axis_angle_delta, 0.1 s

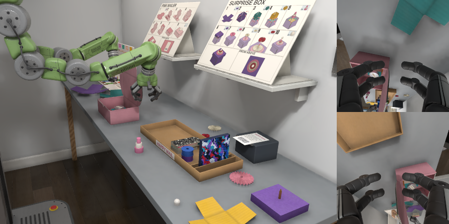R 595 -186 138, 4 37 -93, -98 21 5, 41, tips 18 -31 132, 18 26 131, -18 27 131, -18 -26 131. L 593 212 138, 4 -37 -93, 98 21 -4, 31, tips 18 24 131, 18 -24 131, -18 -23 131, -18 24 131. Base. Camera 92 -1421 533, 43 84 -33, 89 -45 1

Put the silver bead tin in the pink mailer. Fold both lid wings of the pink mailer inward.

right position: 0.1 0.1 0.1; rotation: -0.26 -0.58 0.77 0.9; gripper: 3.3; thumb: 0.0 0.7 -0.2; index: 0.0 -0.2 0.0; middle: 0.0 -0.2 0.0; ring: 0.0 0.2 0.0
left position: -0.2 0.0 0.1; rotation: 0.22 -0.41 0.89 0.4; gripper: 3.2; thumb: 0.0 0.0 0.0; index: 0.0 -0.1 0.0; middle: 0.0 0.0 0.0; ring: 0.0 0.0 0.1
base: 0.0 0.0 0.0
